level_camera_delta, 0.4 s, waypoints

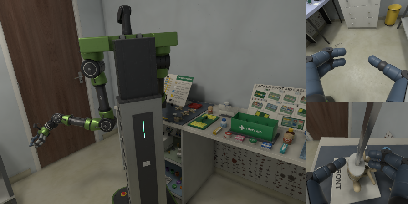R -199 587 1999, -53 46 71, 72 -21 67, 42, tips 0 -30 129, 12 29 130, -12 29 130. L -816 645 1156, -35 48 -80, -83 24 51, 42, tips 0 30 129, 12 -29 131, -12 -29 130. Base. Camera 1507, -2 32 95, 100 6 0

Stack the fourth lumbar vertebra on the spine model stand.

R531468476505499494501t500500500i500500500m500500500 L500500500t500500500i500500500m500500500 B500500500
